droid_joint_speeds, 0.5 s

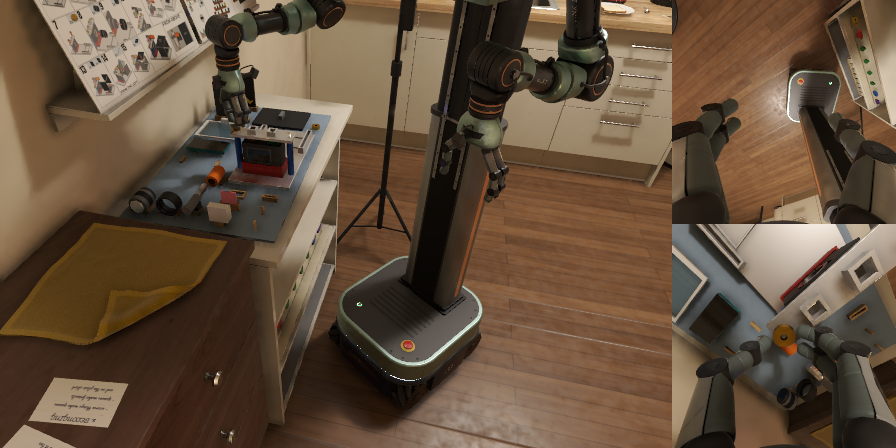R joints -3 30 96 31 -92 -86, 405 -398 176, 0 0 -100, 2 100 0, 28, tips 0 -23 145, 12 22 147, -12 22 147. L joints -28 8 139 7 -110 96, 252 252 254, 0 0 -100, 0 -100 0, 100, tips 0 60 146, 12 -58 147, -12 -58 147. Torso joints 932. Base. Camera 992 671 789, -52 -57 -63, -75 66 2

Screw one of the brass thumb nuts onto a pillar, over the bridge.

[0.01, -0.01, 0.00, -0.02, 0.00, -2.16, 0.78, 0.000, 0.000, 0.000, 0.000, 0.000, 0.000, 0.000, 0.000, 0.000, 0.00, 0.00, 0.00, 0.00, 0.00, 0.00, 0.20, 0.000, 0.000, 0.000, 0.000, 0.000, 0.000, 0.000, 0.000, 0.000, 0.000, 0.000, 0.000, 0.000]
